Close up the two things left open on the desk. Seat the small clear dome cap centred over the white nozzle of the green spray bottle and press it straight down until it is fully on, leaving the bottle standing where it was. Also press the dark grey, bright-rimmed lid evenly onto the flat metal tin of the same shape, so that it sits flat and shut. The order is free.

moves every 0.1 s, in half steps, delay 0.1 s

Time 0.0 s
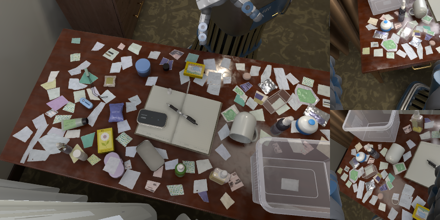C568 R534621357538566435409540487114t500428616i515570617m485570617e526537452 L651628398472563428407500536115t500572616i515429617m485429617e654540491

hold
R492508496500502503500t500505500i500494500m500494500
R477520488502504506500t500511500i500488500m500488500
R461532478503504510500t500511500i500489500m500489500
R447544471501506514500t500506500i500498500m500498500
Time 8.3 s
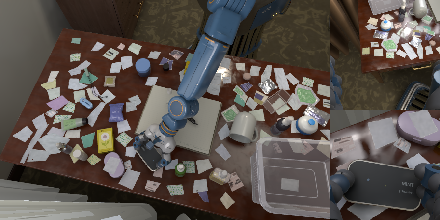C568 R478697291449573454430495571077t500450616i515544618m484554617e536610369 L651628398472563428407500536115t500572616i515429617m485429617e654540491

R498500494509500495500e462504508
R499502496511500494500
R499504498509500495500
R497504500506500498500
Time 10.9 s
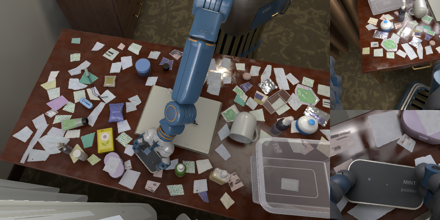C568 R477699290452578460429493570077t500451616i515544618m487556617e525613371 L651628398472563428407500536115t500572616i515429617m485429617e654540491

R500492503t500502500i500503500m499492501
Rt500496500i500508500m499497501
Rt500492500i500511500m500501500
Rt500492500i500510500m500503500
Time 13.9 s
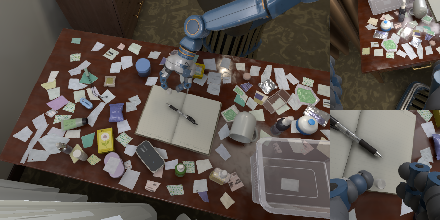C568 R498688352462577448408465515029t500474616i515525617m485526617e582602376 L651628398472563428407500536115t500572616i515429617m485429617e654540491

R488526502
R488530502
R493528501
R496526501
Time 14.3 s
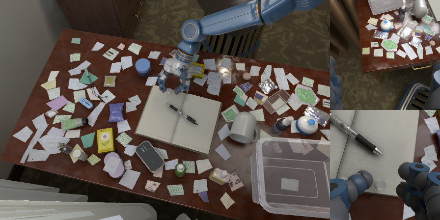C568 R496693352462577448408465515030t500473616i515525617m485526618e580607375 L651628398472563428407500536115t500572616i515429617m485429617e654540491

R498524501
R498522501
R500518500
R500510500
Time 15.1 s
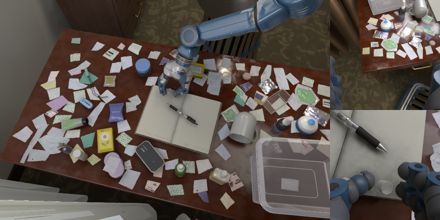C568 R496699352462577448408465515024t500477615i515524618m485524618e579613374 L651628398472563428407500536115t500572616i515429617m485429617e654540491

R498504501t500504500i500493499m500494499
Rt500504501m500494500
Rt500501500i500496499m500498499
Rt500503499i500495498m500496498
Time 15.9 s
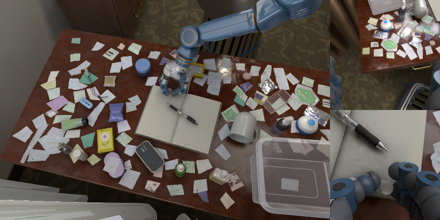C568 R496699352462577448408465515009t500483614i515513616m485517617e580613374 L651628398472563428407500536115t500572616i515429617m485429617e654540491

hold
R500480500m500499500
R501458494
R503446479500498500500t500501500
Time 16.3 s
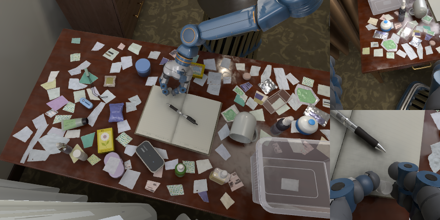C568 R496696352462577448408465515010t500482615i515513616m484517617e580612374 L651628398472563428407500536115t500572616i515429617m485429617e654540491

R507444461500496500500
R507440440500494500500
R508440426500492500500
R512440420500490500500
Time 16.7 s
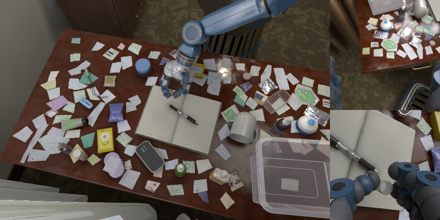C568 R497684341464577447407465512010t500482615i515513616m484517617e580599376 L651628398472563428407500536115t500572616i515429617m485429617e654540491

R511438419500490500500
R511444416500490500500
R514450413500490500500
R514460410500492500500
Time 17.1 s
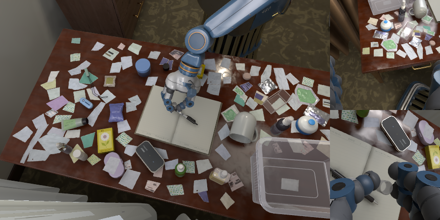C568 R500671323468577445407465504010t500483615i515513616m484517617e575585379 L651628398472563428407500536115t500572616i515429617m485429617e654540491

R513468406500492500500m501499499
R512480402498490501500
R512492402498490501500
R514504410500490500500m500498500
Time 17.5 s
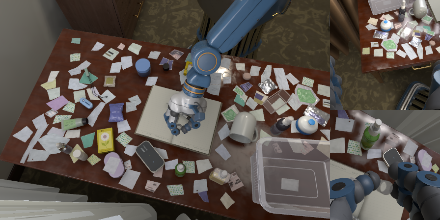C568 R503665304471577443407464499010t500483615i515513616m485517617e566580379 L651628398472563428407500536115t500572616i515429617m485429617e654540491

R513508422500492500500t500502500i500499500
R510508443500494500500t500502499m500498499
R506506464m500497499
R503502485499498498500
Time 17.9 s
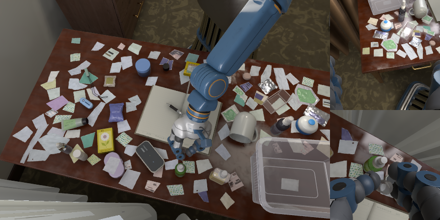C568 R506666286474577441407464493009t500483615i515512616m485517617e562590374 L651628398472563428407500536115t500572616i515429617m485429617e654540491

R502500496m501498499
Rt500501500
hold
R499500498
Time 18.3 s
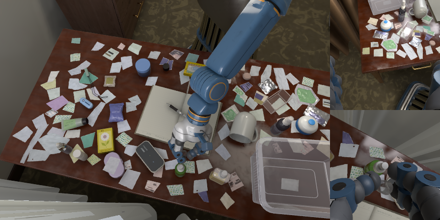C568 R506667285475577441407464493009t500483615i515512616m485517617e561592373 L651628398472563428407500536115t500572616i515429617m485429617e654540491

R494500484
R492502468500500503500
R492504465
R493504469
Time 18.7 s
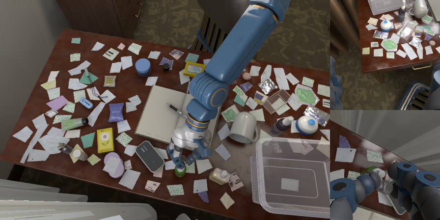C568 R505667280474576441407463493009t500483615i515512616m485517617e560596372 L651628398472563428407500536115t500572616i515429617m485429617e654540491

R495504481
R498508494
R499508498
R500510500
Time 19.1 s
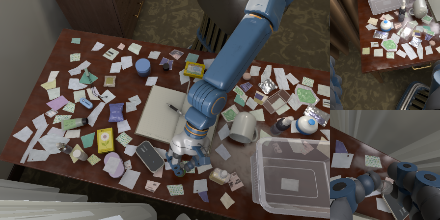C568 R504668277474576441407463493009t500483615i515512616m485517617e558601370 L651628398472563428407500536115t500572616i515429617m485429617e654540491

R500512500
R498512501
R500514503
R501518502
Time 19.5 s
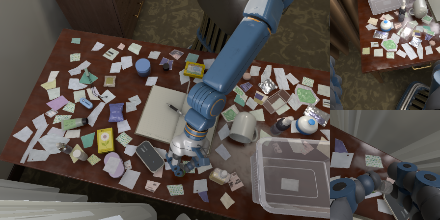C568 R504671276474576441407463493009t500483615i515512616m485517617e557603370 L651628398472563428407500536115t500572616i515429617m485429617e654540491

R500518500
R500516500m500499500e503516497
R500510500t500501500
Rt500499500i500501500m500501500
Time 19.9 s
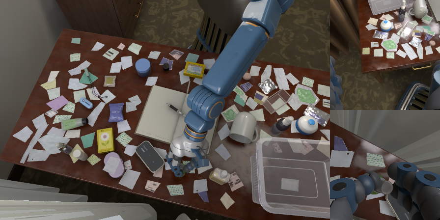C568 R504675277474576441407463493009t500483615i515512616m485517618e557605369 L651628398472563428407500536115t500572616i515429617m485429617e654540491

R498500501t500498500i500502500
Rt500497500i500503500m500502499
Rt500497500i500503500m500503499
Rt500494500i500508500m500506500
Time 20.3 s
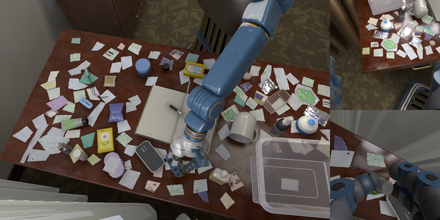C568 R504675277474576441407463493012t500481615i515514616m485519617e557606369 L651628398472563428407500536115t500572616i515429617m485429617e654540491

Rt500490501i500512501m500509501
Ri500511501
Ri500508501m500505500
Ri500505501
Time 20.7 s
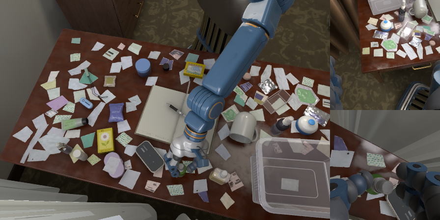C568 R504675277474576441407463493029t500473616i515524617m485526618e557606369 L651628398472563428407500536115t500572616i515429617m485429617e654540491

hold
hold
Ri500501500
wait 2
R498490501499504496500
R500478503498508488500
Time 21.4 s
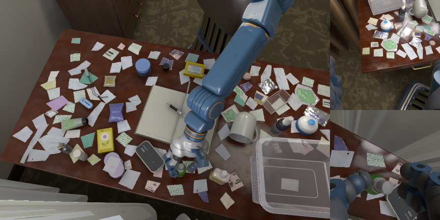C568 R504675276474576441407463493034t500471616i515527617m485528617e557606369 L651628398472563428407500536115t500572616i515429617m485429617e654540491

R497470505495512481500
R494470508492516475500
R488478507493518472500
R484490508493518472500
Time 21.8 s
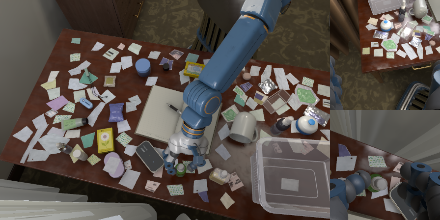C568 R503670277479577440403476503034t500471616i515527617m485528617e556601370 L651628398472563428407500536115t500572616i515429617m485429617e654540491

R479498512493518472500
R479498512493518472500
R482500512492516475500
R485502510494514477500
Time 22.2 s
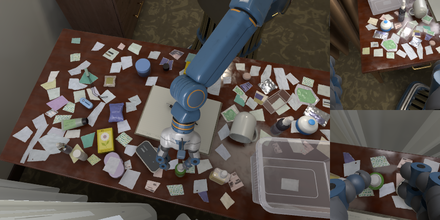C568 R499668280487577438402498518034t500471616i515527617m485528617e549597370 L651628398472563428407500536115t500572616i515429617m485429617e654540491

R488506507496510485500
R494510502498506491500
R497518503
R498522501
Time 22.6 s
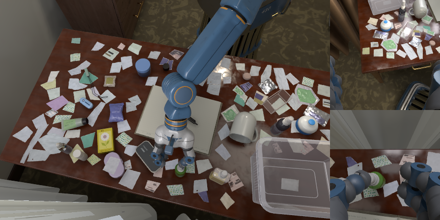C568 R497670281492577436404511525034t500471616i515527617m485528617e545597371 L651628398472563428407500536115t500572616i515429617m485429617e654540491

R500524500
R498534501
R498542501
R498548501e505530493
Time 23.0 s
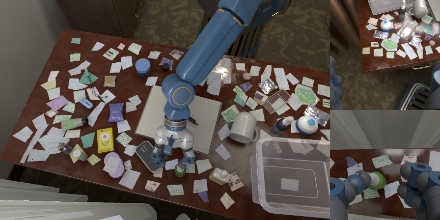C568 R497672281493575435404512525033t500471615i515527617m485528617e544598370 L651628399472563428407500536115t500572616i515429617m485429617e654540491

R497548503
Rt500499501
hold
Rt500499502
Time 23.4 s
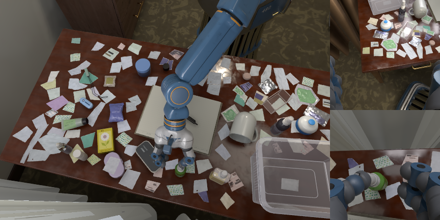C568 R497672281494574433404515525034t500471615i515527617m485528617e544599370 L651628399472563428407500536115t500572616i515429617m485429617e654540491

R497544503
R497532503
R498518501t500500502
R500508500
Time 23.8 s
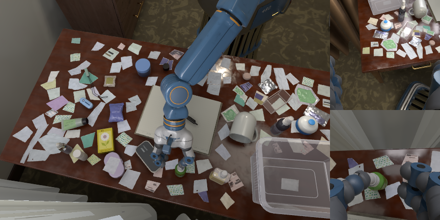C568 R496672281494575434404515525035t500470615i515527617m485528617e544599370 L651628399472563428407500536115t500572616i515429617m485429617e654540491

R501500502
R498492501t500500501
R498484501
R500468500
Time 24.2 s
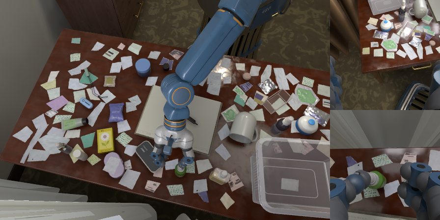C568 R496671281493577436404512526034t500471617i515527617m485528617e545597371 L651628398472563428407500536115t500572616i515429617m485429617e654540491

R503456503t500499499i500502500m500501500
R507452518500500503500t500493499i500507500m500507500
R511452535501502504500t500488499i500513500m500513500e531446519
R515462550501502504500e538442523
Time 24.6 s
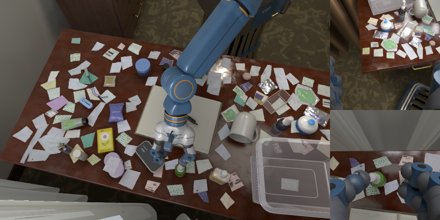C568 R497663283491576436404510525037t500469617i515529617m485529617e547591372 L651628398472563428407500536115t500572616i515429617m485429617e654540491

R517472556502502506500
R514482545502502506500
R508492532t500498500
R506498516
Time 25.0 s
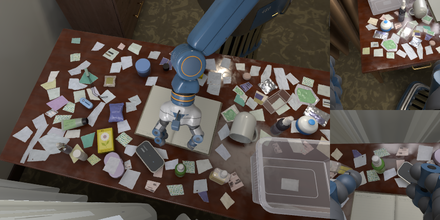C568 R500656294487577437404506527058t500459616i515540618m485540617e554579378 L651628398472563428407500536115t500572616i515429617m485429617e654540491

R501498504
hold
R500500500
hold
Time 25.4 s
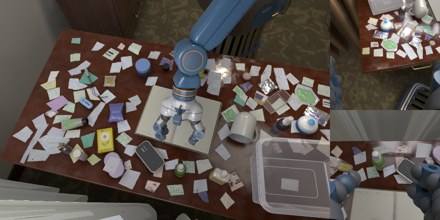C568 R501656296487577437404506527060t500458616i515540617m485541617e555577379 L651628398472563428407500536115t500572616i515429617m485429617e654540491

hold
hold
hold
hold
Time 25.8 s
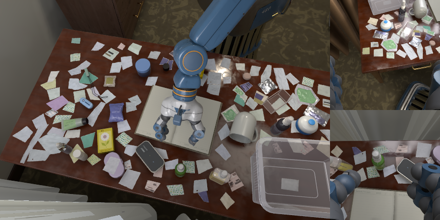C568 R501656296487577437404506527060t500458616i515540617m485541617e555577379 L651628398472563428407500536115t500572616i515429617m485429617e654540491

hold
hold
hold
hold
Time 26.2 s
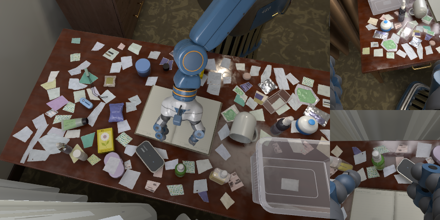C568 R501656296487577437404506527060t500458616i515540617m485541617e555577379 L651628398472563428407500536115t500572616i515429617m485429617e654540491

done
